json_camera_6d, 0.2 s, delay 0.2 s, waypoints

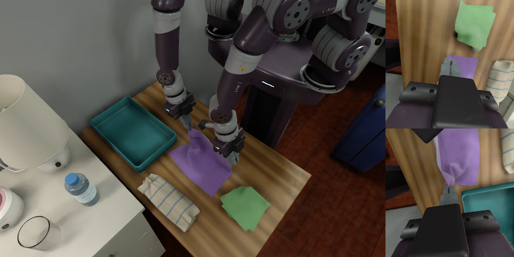R -18 -15 843, 26 69 68, -72 61 -33, 2. L 134 101 767, 26 69 68, -70 62 -36, 5. Base. Camera 790, -2 -60 -80
{"right": {"position": [-0.018, -0.015, 0.843], "rotation": [0.639, 0.401, -0.656, -0.723, 0.605, -0.334], "gripper": 0.002}, "left": {"position": [0.134, 0.101, 0.767], "rotation": [0.664, 0.380, -0.644, -0.701, 0.616, -0.359], "gripper": 0.005}, "base": [0.000, 0.000, 0.000]}

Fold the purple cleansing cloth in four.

{"right": {"position": [-0.042, 0.021, 0.847], "rotation": [0.621, 0.428, -0.657, -0.708, 0.665, -0.236], "gripper": 0.002}, "left": {"position": [0.109, 0.135, 0.771], "rotation": [0.653, 0.419, -0.631, -0.688, 0.676, -0.263], "gripper": 0.003}, "base": [0.000, 0.000, 0.000]}
